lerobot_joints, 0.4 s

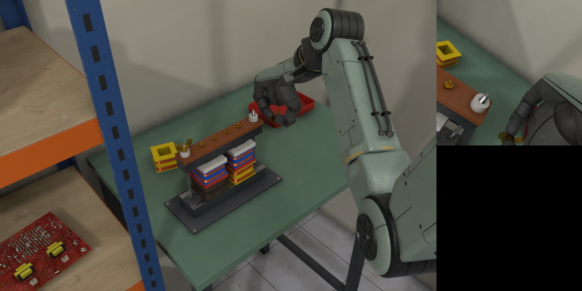R joints 21 16 102 17 -86 -25, 634 -135 919, -1 0 -100, 99 13 -1, 1, tips 22 40 128, 25 67 131, 8 54 76, -14 51 68. Torso joints 684. Base. Camera 2 288 1440, 72 -33 -61, -45 -89 -6
{"j1.pos": 21.4, "j2.pos": 16.4, "j3.pos": 102.2, "j4.pos": 17.1, "j5.pos": -86.0, "j6.pos": -25.2, "grip.pos": 1, "thumb_x.pos": 22.3, "thumb_y.pos": 40.2, "thumb_z.pos": 128.5, "index_x.pos": 24.9, "index_y.pos": 67.4, "index_z.pos": 130.8, "middle_x.pos": 8.0, "middle_y.pos": 53.6, "middle_z.pos": 76.0, "ring_x.pos": -13.5, "ring_y.pos": 50.5, "ring_z.pos": 67.9, "t1.pos": 684.4, "forward.pos": 0.0, "left.pos": 0.0, "turn_left.pos": 0.0}

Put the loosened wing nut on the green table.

{"j1.pos": 22.2, "j2.pos": 13.2, "j3.pos": 91.6, "j4.pos": 16.3, "j5.pos": -71.5, "j6.pos": -26.9, "grip.pos": 0, "thumb_x.pos": 23.3, "thumb_y.pos": 44.9, "thumb_z.pos": 126.4, "index_x.pos": 25.6, "index_y.pos": 62.4, "index_z.pos": 128.1, "middle_x.pos": 8.0, "middle_y.pos": 53.1, "middle_z.pos": 76.7, "ring_x.pos": -13.5, "ring_y.pos": 50.5, "ring_z.pos": 67.8, "t1.pos": 684.4, "forward.pos": 0.1, "left.pos": 0.0, "turn_left.pos": 0.0}
